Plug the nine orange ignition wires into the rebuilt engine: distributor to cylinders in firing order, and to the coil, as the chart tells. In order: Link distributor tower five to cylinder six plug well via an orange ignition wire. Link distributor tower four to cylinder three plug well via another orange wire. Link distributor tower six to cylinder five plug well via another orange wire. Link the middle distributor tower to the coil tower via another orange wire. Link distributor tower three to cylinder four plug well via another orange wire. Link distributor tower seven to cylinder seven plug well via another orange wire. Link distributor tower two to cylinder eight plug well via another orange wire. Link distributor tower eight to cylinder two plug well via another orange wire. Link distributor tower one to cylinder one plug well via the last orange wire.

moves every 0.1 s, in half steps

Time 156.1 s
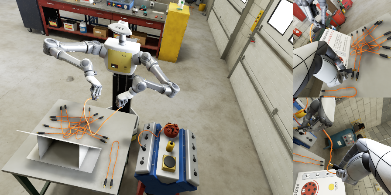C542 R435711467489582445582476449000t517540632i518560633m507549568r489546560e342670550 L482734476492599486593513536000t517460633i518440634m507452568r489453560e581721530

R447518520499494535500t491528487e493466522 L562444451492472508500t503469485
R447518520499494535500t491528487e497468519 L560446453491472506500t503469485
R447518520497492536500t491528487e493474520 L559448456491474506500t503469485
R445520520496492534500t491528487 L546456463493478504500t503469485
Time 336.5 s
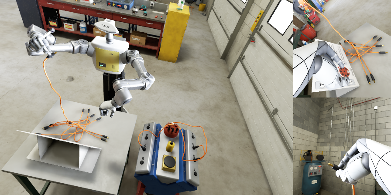C542 R388628453568550446494431428000t517539633i518560635m507549567r489546560e311679551 L464719441503600503599498488016t515472634i517427635m507453580r489457571e522691509

Rt503532485
Rt503532485
Rt503532485
Rt503532485
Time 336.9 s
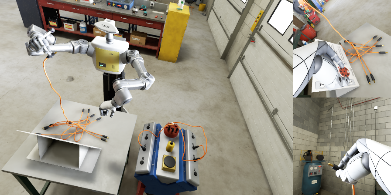C542 R388628453568550446494431428000t517539633i518560635m507549567r489546560e311679551 L464719441503600503599498488016t515472634i517427635m507453580r489457571e522691509

Rt503531485
Rt503531485
Rt503532485
Rt503532485
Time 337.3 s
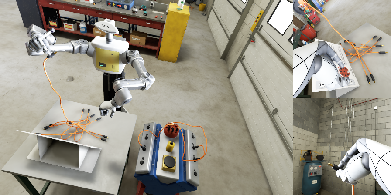C542 R388628453568550446494431428000t517539633i518560635m507549567r489546560e311679551 L464719441503600503599498488016t515472634i517427635m507453580r489457571e522691509

Rt503532485
Rt503532485
Rt503532485
Rt503532485
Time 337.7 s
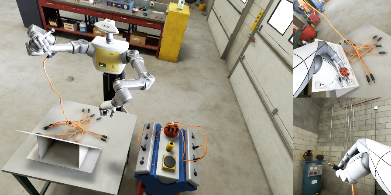C542 R388628453568550446494431428000t517539633i518560635m507549567r489546560e311679551 L464719441503600503599498488016t515472634i517427635m507453580r489457571e522691509

Rt503532485
Rt503532485
Rt503532485
R501494504t503531485
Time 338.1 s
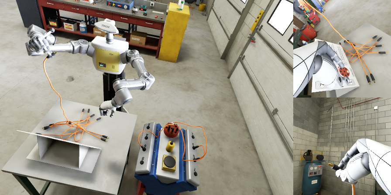C542 R388628453568550446494431428000t517539633i518560635m507549567r489546560e311679551 L464719441503600503599498488016t515472634i517427635m507453580r489457571e522691509

R501482498t503532485
R500464494t503532485
R500438484t503532485
R498416478t503532485
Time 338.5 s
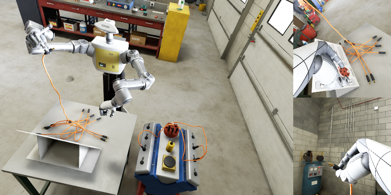C542 R388619450568550447495431428000t517539633i518560635m507549567r489546560e314674549 L464719441503600503599498488016t515472634i517427635m507453580r489457571e522691509

R497402474t503532485
R497398474t503532485
R497400472t503532485
R495406474t503532485
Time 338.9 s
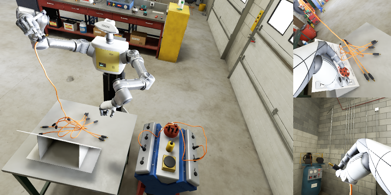C542 R387600443568550447495431428000t517539633i518560635m507549567r489546560e327659544 L464719441503600503599498488016t515472634i517427635m507453580r489457571e522691509

R497426482t503532485
R499448490t503532485
R499472496t503532485
Rt503532485
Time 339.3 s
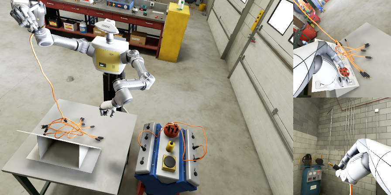C542 R387591441568551447495431428000t517539633i518560635m507549567r489546560e338650543 L464719441503600503599498488016t515472634i517427635m507453580r489457571e522691509

Rt503532485
Rt503532485
R500498506t503532485
Rt503532485
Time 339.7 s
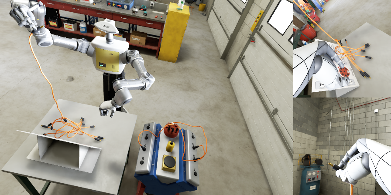C542 R386591441568550446494431428000t517539633i518560635m507549567r489546560e337650543 L464719440503600503599498488016t515472634i517427635m507453580r489457571e522691509

Rt503532485
Rt503532485
Rt503532485
Rt503532485
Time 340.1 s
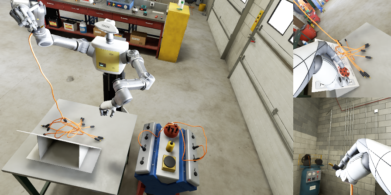C542 R386591441568550446494431428000t517539633i518560635m507549567r489546560e337650543 L464719441503600503599498488016t515472634i517427635m507453580r489457571e522691509

Rt503532485
Rt503532485
Rt503532485
Rt503532485
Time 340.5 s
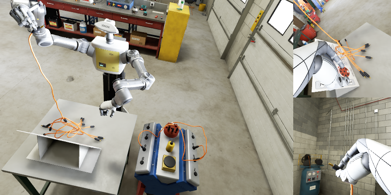C542 R386591441568550446494431428000t517539633i518560635m507549567r489546560e337650543 L464719441503600503599498488016t515472634i517427635m507453580r489457571e522691509

Rt503532485
Rt503532485
Rt503532485
Rt503532485
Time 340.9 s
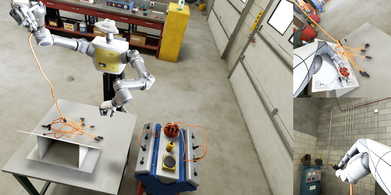C542 R386591441568550446494431428000t517539633i518560635m507549567r489546560e337650543 L464719441503600503599498488016t515472634i517427635m507453580r489457571e522691509

Rt503532485
Rt503532485
Rt503531485
Rt503531485
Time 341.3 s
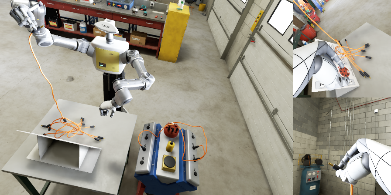C542 R386591441568550446494431428000t517539633i518560635m507549567r489546560e337650543 L464719441503600503599498488016t515472634i517427635m507453580r489457571e522691509

Rt503532485
Rt503532485
Rt503532485
Rt503532485
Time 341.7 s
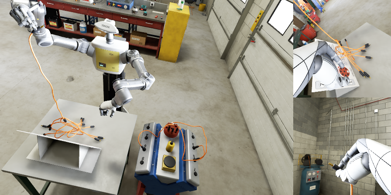C542 R386591441568550446494431428000t517540633i518560635m507549567r489546560e337650543 L464719441503600503599498488016t515472634i517427635m507453580r489457571e522691509

Rt503532485
Rt503531485
Rt503532485
Rt503532485
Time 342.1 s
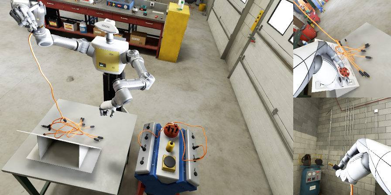C542 R386591441568550446494431428000t517539633i518560635m507549567r489546560e337650543 L464719441503600503599498488016t515472634i517427635m507453580r489457571e522691509

Rt503532485
Rt503532485
Rt503532485
Rt503531485
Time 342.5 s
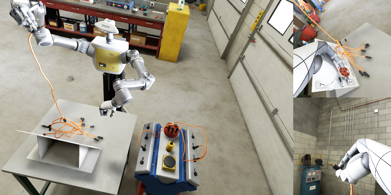C542 R386591441568550446494431428000t517540633i518560635m507549567r489546560e337650543 L464719441503600503599498488016t515472634i517427635m507453580r489457571e522691509

Rt503531485
Rt503532485
Rt503532485
Rt503532485
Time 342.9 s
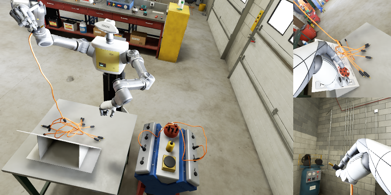C542 R386591441568550446494431428000t517540633i518560635m507549567r489546560e337650543 L464719441503600503599498488016t515472634i517427635m507453580r489457571e522691509

Rt503531485
Rt503531485
Rt503532485
Rt503532485
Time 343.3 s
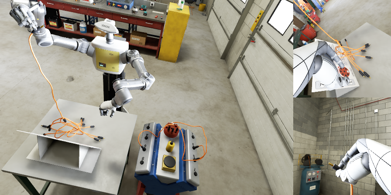C542 R386591441568550446494431428000t517540633i518560635m507549567r489546560e337650543 L464719441503600503599498488016t515472634i517427635m507453580r489457571e522691509

Rt503532485
Rt503532485
Rt503532485
Rt503531485
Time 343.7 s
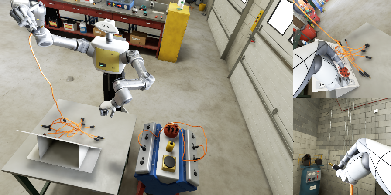C542 R386591441568550446494431428000t517540633i518560635m507549567r489546560e337650543 L464719441503600503599498488016t515472634i517427635m507453580r489457571e522691509

Rt503531485
Rt503532485
Rt503532485
Rt503532485
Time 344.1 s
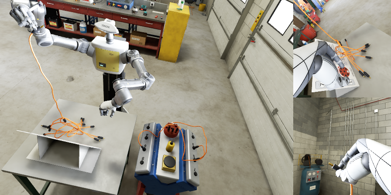C542 R386591441568550446494431428000t517540633i518560635m507549567r489546560e337650543 L464719441503600503599498488016t515472634i517427635m507453580r489457571e522691509

Rt503531485
Rt503531485
Rt503532485
Rt503532485i506470484
